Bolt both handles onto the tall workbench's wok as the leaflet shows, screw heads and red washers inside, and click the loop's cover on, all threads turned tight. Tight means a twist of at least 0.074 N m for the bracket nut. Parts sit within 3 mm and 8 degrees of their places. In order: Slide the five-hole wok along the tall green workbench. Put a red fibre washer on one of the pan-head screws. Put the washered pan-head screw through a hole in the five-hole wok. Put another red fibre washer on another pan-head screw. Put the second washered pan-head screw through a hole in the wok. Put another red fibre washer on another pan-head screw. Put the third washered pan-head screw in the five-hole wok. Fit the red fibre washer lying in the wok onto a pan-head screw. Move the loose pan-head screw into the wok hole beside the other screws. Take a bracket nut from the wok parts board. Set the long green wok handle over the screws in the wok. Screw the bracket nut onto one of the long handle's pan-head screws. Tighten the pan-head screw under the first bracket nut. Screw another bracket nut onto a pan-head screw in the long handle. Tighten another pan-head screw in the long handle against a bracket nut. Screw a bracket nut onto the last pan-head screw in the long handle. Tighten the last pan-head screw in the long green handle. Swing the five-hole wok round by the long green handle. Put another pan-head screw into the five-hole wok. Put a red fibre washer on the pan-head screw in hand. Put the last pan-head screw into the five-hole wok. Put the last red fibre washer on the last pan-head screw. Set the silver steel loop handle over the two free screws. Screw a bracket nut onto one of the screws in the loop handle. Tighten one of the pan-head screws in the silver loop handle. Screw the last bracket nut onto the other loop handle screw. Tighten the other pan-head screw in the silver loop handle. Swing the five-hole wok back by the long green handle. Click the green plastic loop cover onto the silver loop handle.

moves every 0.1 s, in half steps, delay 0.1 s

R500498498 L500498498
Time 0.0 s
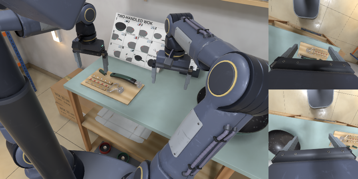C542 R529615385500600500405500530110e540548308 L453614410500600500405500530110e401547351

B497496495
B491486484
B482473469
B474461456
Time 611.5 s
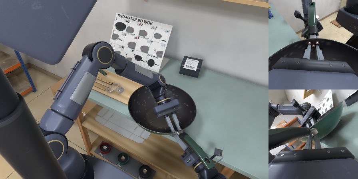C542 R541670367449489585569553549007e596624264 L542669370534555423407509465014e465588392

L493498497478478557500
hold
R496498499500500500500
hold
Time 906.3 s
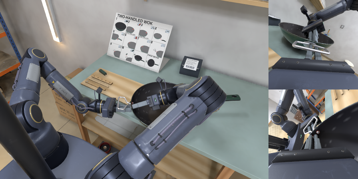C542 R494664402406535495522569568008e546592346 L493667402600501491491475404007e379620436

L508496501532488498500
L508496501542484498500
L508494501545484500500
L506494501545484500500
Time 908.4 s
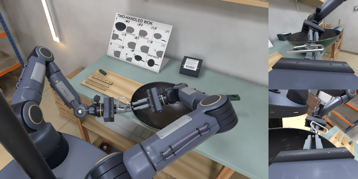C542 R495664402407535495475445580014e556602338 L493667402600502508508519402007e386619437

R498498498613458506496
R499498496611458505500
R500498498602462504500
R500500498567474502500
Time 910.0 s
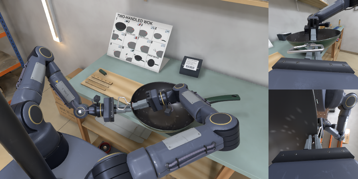C542 R494664402406535495466407486010e561616332 L493667402600502508508519402007e386619437

R489502498500500500490
hold
hold
R489502498500498500500
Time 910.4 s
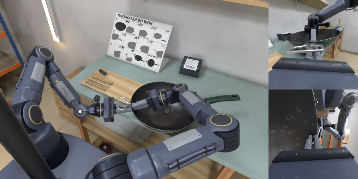C542 R494664402406535495466407486009e562616332 L493667402600502508508519402007e386619437

hold
hold
R489502498478508500500 L508494497484506499500
R489502498457516498500 L507494495467512498500
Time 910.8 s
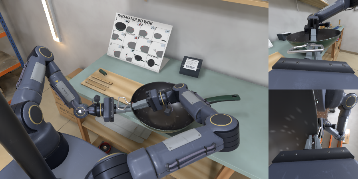C542 R494664402406535495466407486008e562617332 L493667402600502508508519402007e386619437

R489502498445520498500 L507494495459516497500
R489502498443520498500 L507494495457518498500
R489502498443520498500 L507494495457518500500e475512496
R489502498447518497500 L508494497459516499500
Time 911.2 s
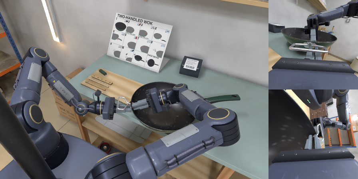C542 R494664402406535495465410526008e560612334 L493667402600502496496490401007e381619436

R489502498463512498500 L508494497473510499500
R489502498484506499500 L508494499492502499500
R489502496 L508496499514494499500
L508496501532488498500
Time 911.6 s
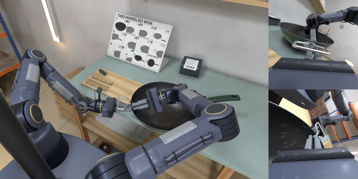C542 R494664402406535496467418547008e559608335 L493667402600502491492476403007e378621435

L508496501542484498500
L508494501544484498500
L508494501545484500500
L508494501542486498500
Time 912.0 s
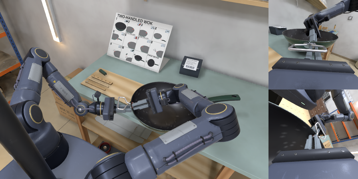C542 R494664402406535495467418547008e559608335 L493668402600502502502503400007e381620436

L508494501528490499500
R489502498496500499500 L508494499510498498500
R489502498477508498500 L508494497487506498500
R489502498457516498500 L508494497469512499500
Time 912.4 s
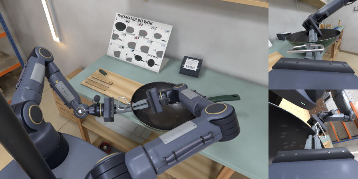C542 R494664402407535495467419549008e559608335 L493668402600502507507517402007e385620437

R489502498445520498500 L507494495459516499500e471506497
R489502498443520498500 L507494495457516498500
R489502498443520498500 L507494495457516498500
R489502498445520498500 L508494497459516499500
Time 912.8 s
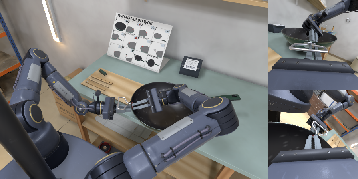C542 R494664402406535495475443579008e557604337 L493667402600502497497490401007e380621436

R489502498465512498500 L508494497474510501500
R489502498486504499500 L508494499492502499500
L508494499514494498500
L508494501532488498500
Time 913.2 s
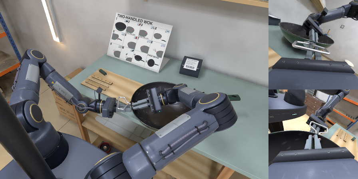C542 R494664402406535495481461590008e555601339 L493667402600501491492476403007e377622435

L508494501542486498500
L508494501545484500500
L508494501544484498500
L508494501542486498500
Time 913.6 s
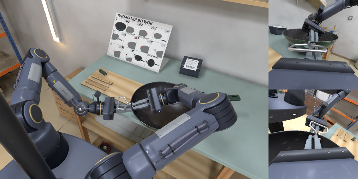C542 R494664402406535495481461590008e555601339 L493667402600503502502503400007e381620436

L508494499528490499500
hold
L508494497504500499500
hold
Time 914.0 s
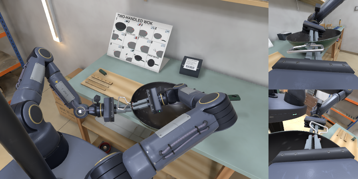C542 R494664402406535495481461590008e555601339 L493667403600502509508519402007e385620437

hold
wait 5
R489502498496500501500e502510502 L508494497498502498500
R489502498475508498500 L507494495477510498500
R489502498451518499500 L507494493455518498500e469508495
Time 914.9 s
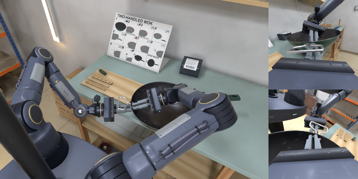C542 R494664402406535495481462590008e555601339 L493667403600502508508519402007e385620437

R487502498437524497500 L507494493441522498500e460520493
R487502498435524498500 L507494493439524499500e464522494
R489502498433524498500 L507494495437524499500e479518496
R489504498435522498500 L507494495443522498500
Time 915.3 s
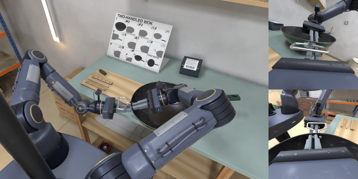C542 R494664402406535496495499600008e553598341 L493667402600502493494482402007e377623435

R489504498434522496500 L507494495461514499500
R489504498438522497500 L508494499488504500500
R489504498459514497500 L508496501520492500500
L509496503546482498500
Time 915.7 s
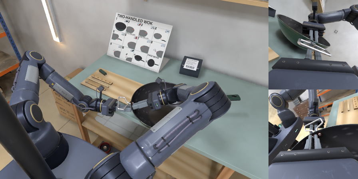C542 R494664402406535495511542590008e549594344 L493667401599499483484457411007e375624435

L509496503561478499500
L509496503563478499500
L508494501563476499500
L506494501559478500500
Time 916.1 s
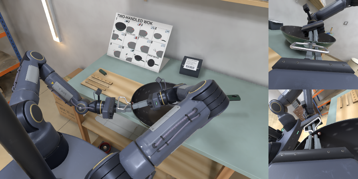C542 R494664402406535495513549586008e548594344 L493668402600503497497492400008e377623435

L506492501540486499500
L506492499518496499500
R489504498
R491504497496502499500 L507490495497502496500
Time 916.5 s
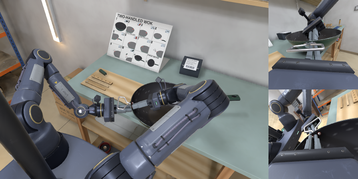C542 R494664402406534494513549586008e548594344 L493668403600503509508519402005e383622437

R491504497475510498500 L507490493477510496500
R489506498451518497500 L507490493455518496500
R490506500436524495500 L505488493442522496490
R490506500434524496500 L505488493438524497500
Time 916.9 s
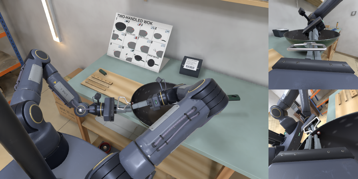C542 R494664402406534495518562576008e547592345 L493668402600503502502503400004e380623436

R491506496434524496500 L505486493438524497500
R491506496436522495500 L505486495444520496500
R491506496457514498500 L506488497467512496500
hold
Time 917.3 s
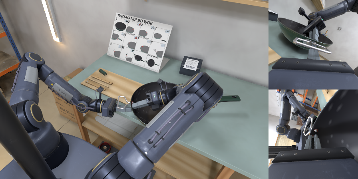C542 R494664402406534496530587538008e543589348 L493668401599500485487462408000e374626435

L506490499498500498500
hold
hold
R500498498500500500500 L500498498500500500500
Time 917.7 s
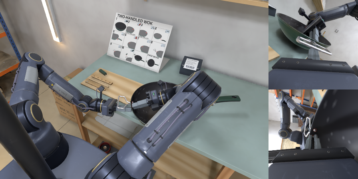C542 R494664402406534496532590530008e543589349 L493668401599500483485457411000e374625435

hold
hold
hold
hold
L500498498500500500511
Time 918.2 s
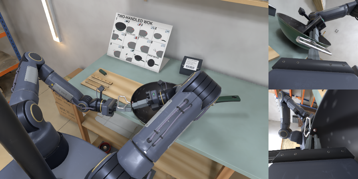C542 R494664402406534496532590530008e543589349 L493668401599500483485457411000e374625435

hold
hold
hold
L500498498504498499500
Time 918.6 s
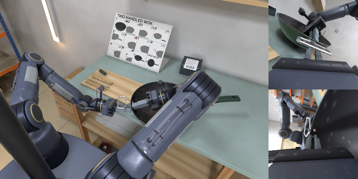C542 R494664402406534496532590530008e543589349 L493668401599500483485456411011e374625435

L500498500512496498500
L500496502518494497500
L499494504522492496500
L498494502520492496500
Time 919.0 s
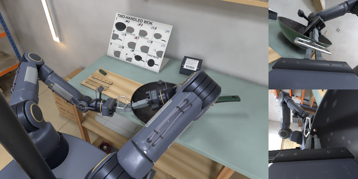C542 R494664402406534496532590530008e543589349 L493668402599500486487465407011e374626435

L500496500
hold
hold
hold
L502498498500500500489
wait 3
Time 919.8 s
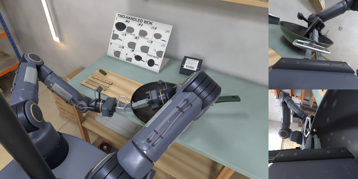C542 R494664402406534496532590530008e543589349 L493667402599500489489471405011e373626434

hold
hold
hold
hold
R500500498500500500510
R500500498500500500506
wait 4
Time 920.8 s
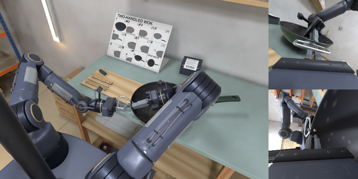C542 R494664402406534496532590530008e543589349 L493667402599500489489471405007e373626434

hold
hold
R500498498524490500500
R502498498565474502500
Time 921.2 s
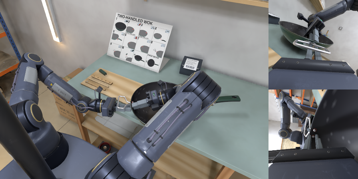C542 R494664402406534496532590530014e543589349 L493667402599500489489471405007e373626434

R504498497598462503500
R504500497611458505500
R500500498614458504500
R500500498613458504500
